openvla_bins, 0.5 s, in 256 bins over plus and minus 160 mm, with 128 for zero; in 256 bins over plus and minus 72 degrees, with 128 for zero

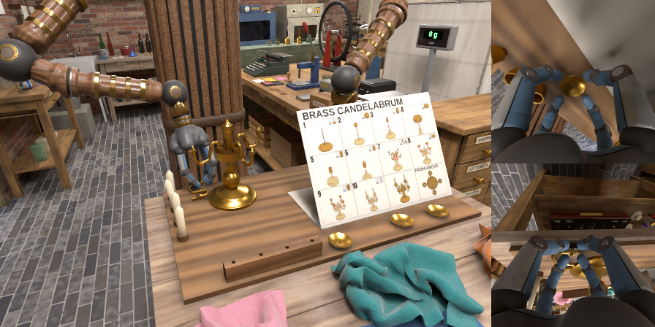R -142 55 1001, 27 95 16, 87 -17 -47, 28, tips 0 -24 179, 24 0 179, 0 24 179, -24 0 179. L 302 10 1035, 4 90 44, 44 38 -81, 64, tips 0 41 179, 42 0 179, 0 -42 179, -41 0 179. Base. Camera 515, -4 -90 -44

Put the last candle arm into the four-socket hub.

128 128 128 128 128 128 17 128 135 128 121 128 128 128 121 129 133 128 128 128 128 128 128 128 128 83 128 128 128 128 128 128 128 128 128 128 128 128 128 128 128
